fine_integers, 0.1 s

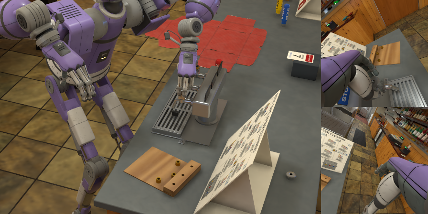R 522 -453 425, 12 7 -99, 98 13 12, 96, tips 15 -12 123, 21 106 124, 4 106 125, -13 107 122. L 440 50 180, -1 0 -100, -71 70 1, 33, tips 15 -23 125, 24 -71 125, 7 -71 125, -10 -41 65. Base. Camera 1568 -1140 1212, -60 57 -56, 67 74 4
52250,-45260,42452,20416,23256,2020,9600,1495,-1207,12305,2111,10569,12423,395,10636,12531,-1254,10673,12161,44041,4982,17977,12126,-28833,-91,3322,1492,-2260,12454,2364,-7053,12516,668,-7112,12536,-984,-4052,6533,0,0,0

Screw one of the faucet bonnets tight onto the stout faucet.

52266,-45285,42411,20420,23256,2022,9600,1495,-1207,12305,2111,10569,12423,395,10636,12531,-1255,10673,12161,44280,4982,18077,16746,-26481,44,3246,1479,-2382,12459,2363,-7058,12514,668,-7117,12532,-984,-4052,6633,-5,-10,-1
